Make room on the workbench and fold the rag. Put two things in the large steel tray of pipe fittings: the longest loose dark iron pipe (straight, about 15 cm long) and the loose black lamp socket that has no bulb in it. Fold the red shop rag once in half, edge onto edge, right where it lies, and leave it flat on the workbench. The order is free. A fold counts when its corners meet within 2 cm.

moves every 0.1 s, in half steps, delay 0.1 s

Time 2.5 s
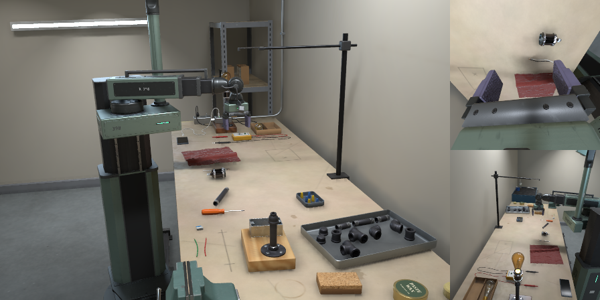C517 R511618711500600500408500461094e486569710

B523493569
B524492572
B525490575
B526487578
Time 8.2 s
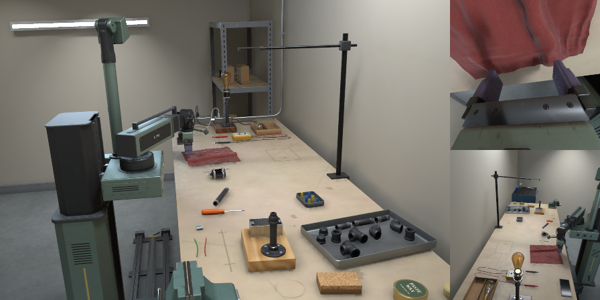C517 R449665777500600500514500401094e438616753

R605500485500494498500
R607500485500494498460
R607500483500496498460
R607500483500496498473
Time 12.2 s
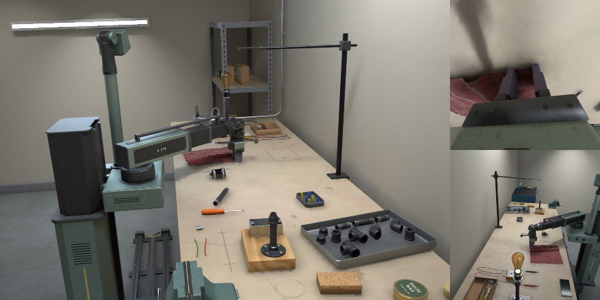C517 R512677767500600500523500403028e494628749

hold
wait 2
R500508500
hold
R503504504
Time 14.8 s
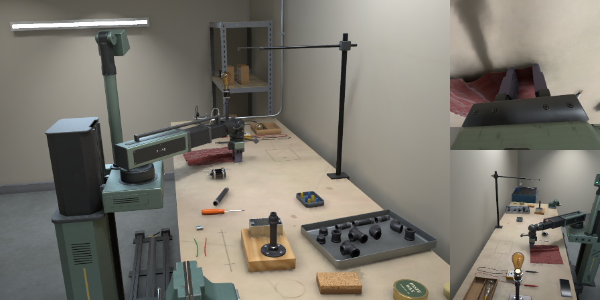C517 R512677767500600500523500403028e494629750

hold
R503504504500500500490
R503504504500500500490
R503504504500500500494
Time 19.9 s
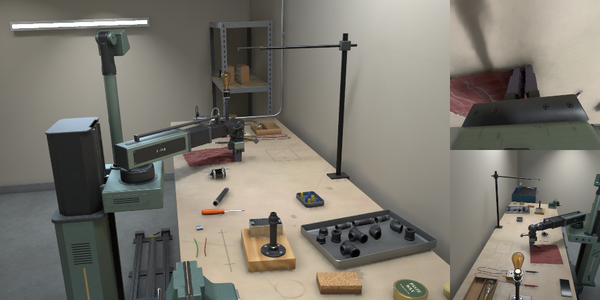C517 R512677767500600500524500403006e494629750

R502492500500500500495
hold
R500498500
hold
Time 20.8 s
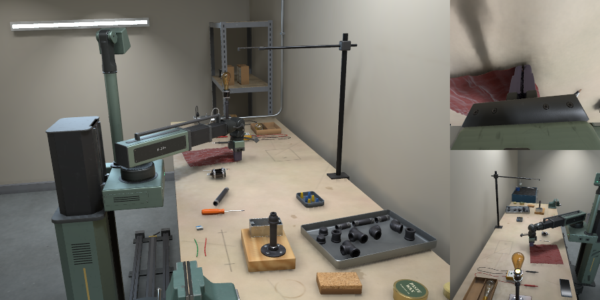C517 R512676767501600499524499403002e493627750

R500496502480500481500
R498492502476500480500
R498488500476500478500
R498484500475498476500
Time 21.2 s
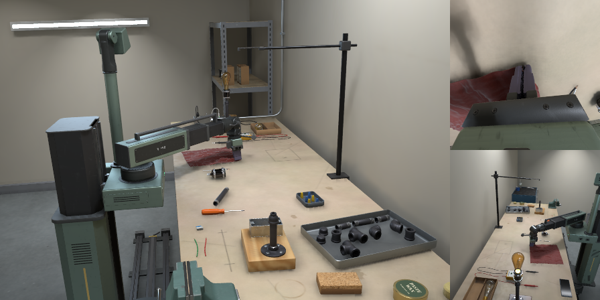C517 R512675767515598484522481404002e487627757

R496480503473500476500
R495476507473500476500
R494472509473500476500
R494468513473500476500
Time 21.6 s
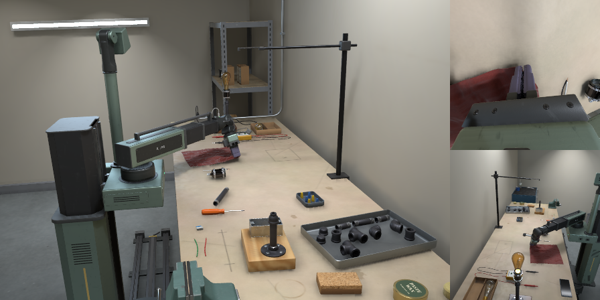C517 R511671768531590468518461410002e481627764

R493466519473500476500
R490462526473498476500
R487458539472498479500
R483458554472498479500
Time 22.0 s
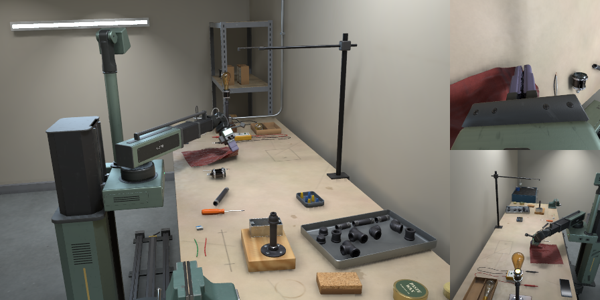C517 R509662773548572450508439421002e472627778

R480460571476498482500
R477466585479498485500
R476478594484498493500
R479490597492498499500
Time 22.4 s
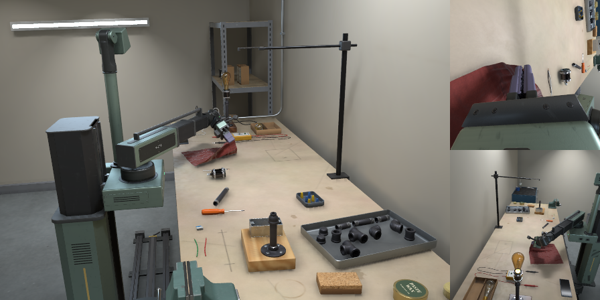C517 R505655787556557440501427432002e467627794

R481508599501496506500
R481522599508496513500
R485534586516498520500
R488542571523498524500
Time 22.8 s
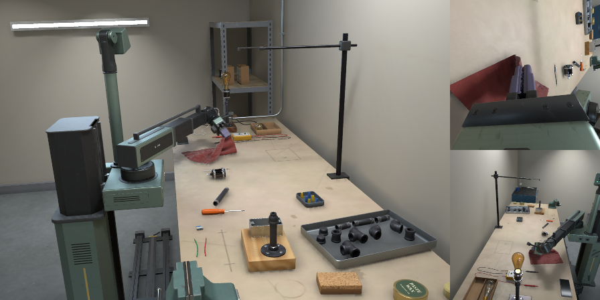C517 R500656809556559441506427432002e464627814

R493540552522498522500
R496532533520498519500
R499520514512498512500
hold
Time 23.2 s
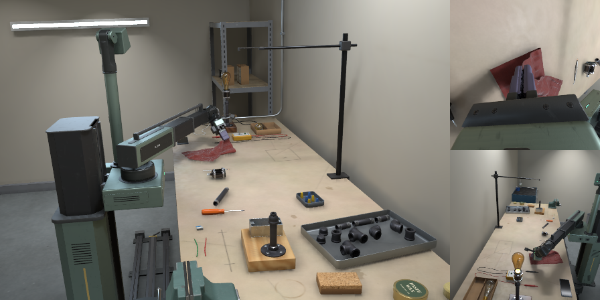C517 R498664821546575451517439423002e467627822

R500502500
hold
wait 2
R502500500
R504500497
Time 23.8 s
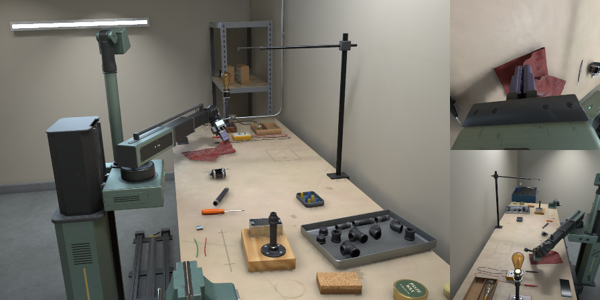C517 R498664822544576453519441421002e467627821

R502500498
hold
hold
R499512508507500507500
R499522516517500515500
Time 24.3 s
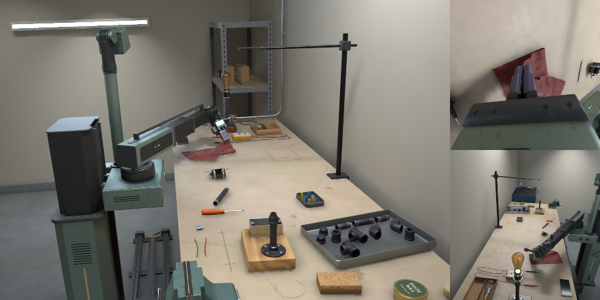C517 R498664821544576453519441421002e467627821

R501528518522500520500
R503530516524500522500
R504528511527500524500
R505524507527502524500
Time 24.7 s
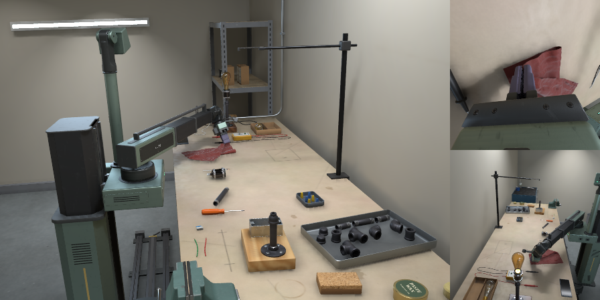C517 R498670825533588465526456414002e472627819

R503520506527500524500
R501516504527500524500
R502512500525500524500
R502510500524500522500
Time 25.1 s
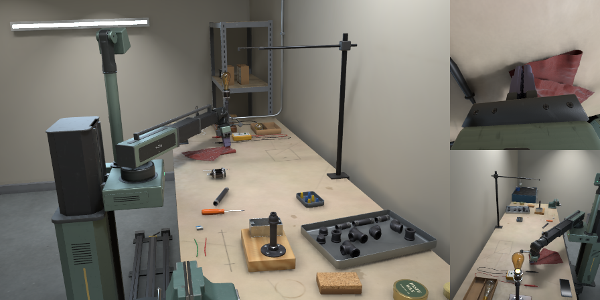C517 R499675826513598486531482407002e482627810

R500506500522500519500
R500502500517500515500
hold
hold
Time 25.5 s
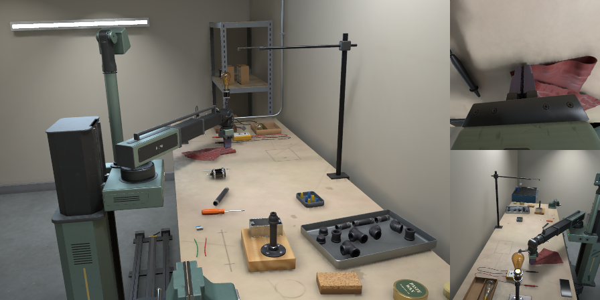C517 R499676826500600500533500405002e487627805

hold
R500500500500500500526
hold
hold
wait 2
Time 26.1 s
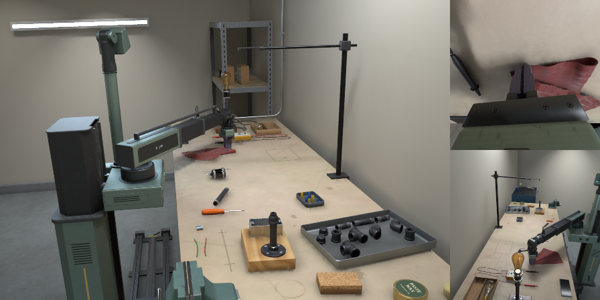C517 R499676826500600500533500405005e487627805

hold
hold
hold
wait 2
R496500513
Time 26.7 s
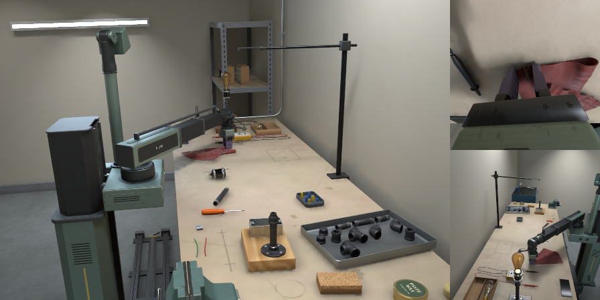C517 R499676826500600500533500405028e487627805

R490500526
R489500532
R489500530
R491500530
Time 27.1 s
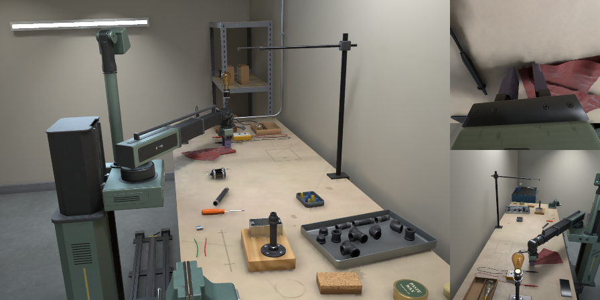C517 R497676832500600500533500406028e485627811

R491500528
R493500518
hold
hold
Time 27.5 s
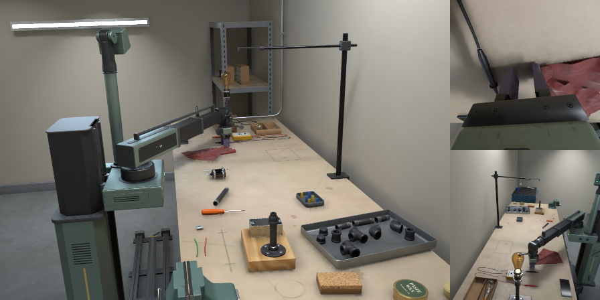C517 R496676836500600500533500405028e484627814

hold
hold
R500502500
R500504500
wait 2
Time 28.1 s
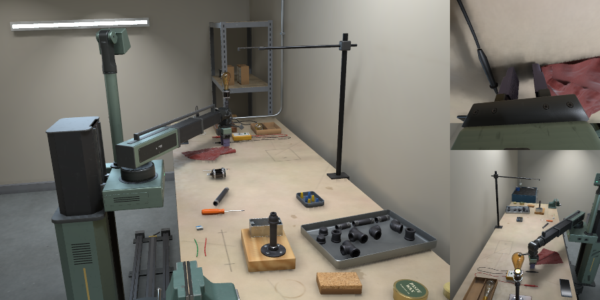C517 R496676836500600500533500405028e484628814

hold
R500498500
R500486500e502486500
R500470500e502470500
R500458500e502460500
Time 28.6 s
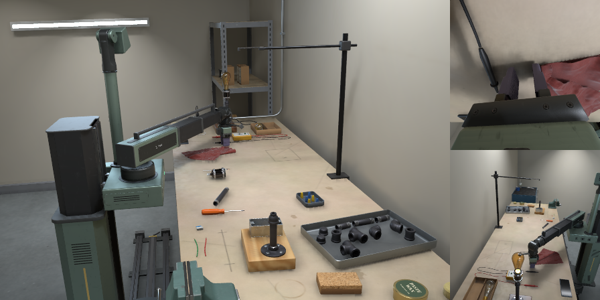C517 R496674836500600500533500405028e484627814

R500460500e502460500
R500474500e502474500
hold
hold
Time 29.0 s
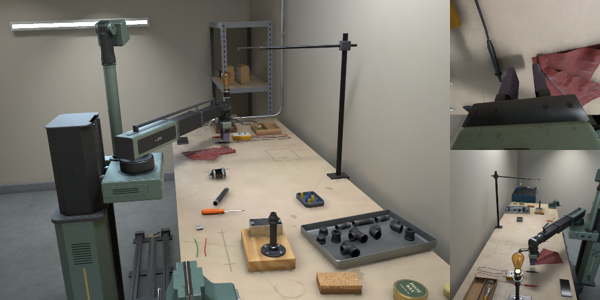C517 R496667836500600500533500405028e484619814

R494502479500490500500
R488500455500480500500
R483498436500474500500
R481500426500468500500
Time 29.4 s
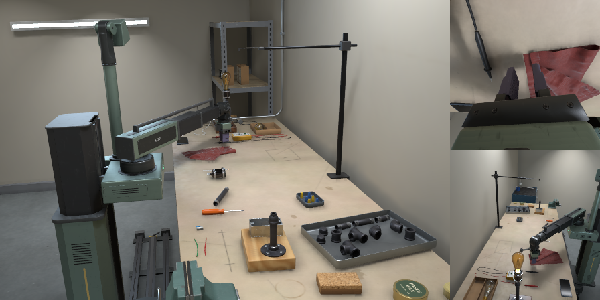C517 R494668830500600500542500409028e483619809

R478500421500466500500
R478500421500466500500
R478500421500466500500
R477500419498466500500
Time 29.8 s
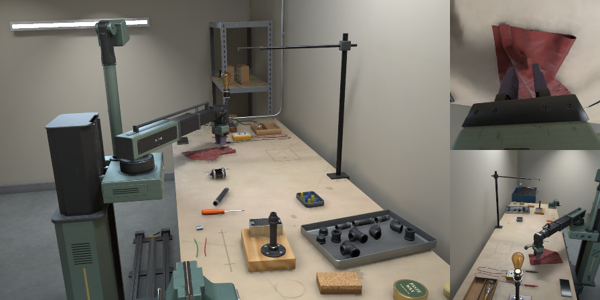C517 R489668812500600501564500423028e478619792

R477500419498466500500
R478500421500466500500
R480500420500466500500
R479500418498466500500
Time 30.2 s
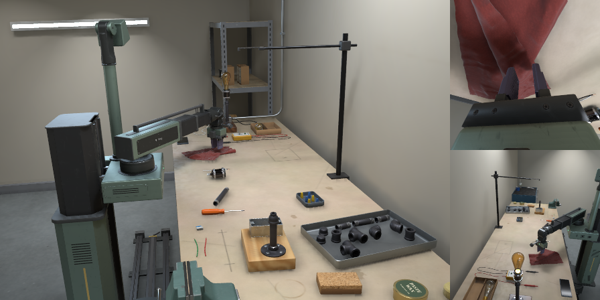C517 R484668792500600501584500446028e471619770

R478500423498466500500
R479500429500470500500
R484500442500476500500
R488500455498482500500
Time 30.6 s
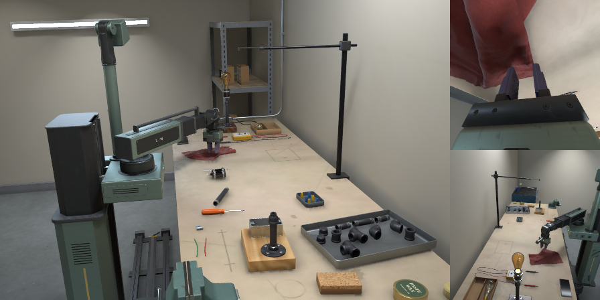C517 R480668776500600501594500467028e466619755

R494500477498490500500
hold
hold
R500500502500500500500
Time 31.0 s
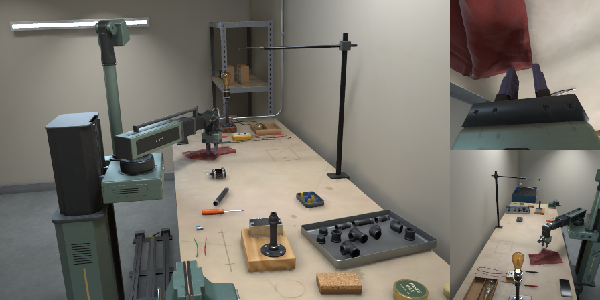C517 R479668773500600500596500471028e465619752

R500500500
R500504500
R500518500e500518500
R500534500e500534500
R500542500e500542500
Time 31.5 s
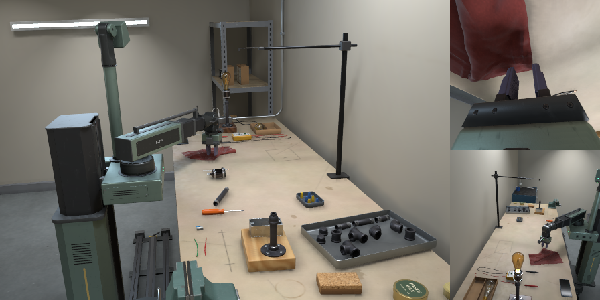C517 R479670773500600500596500471028e465620752

R500540500e500540500
R500526500e500526500
R500510500
hold
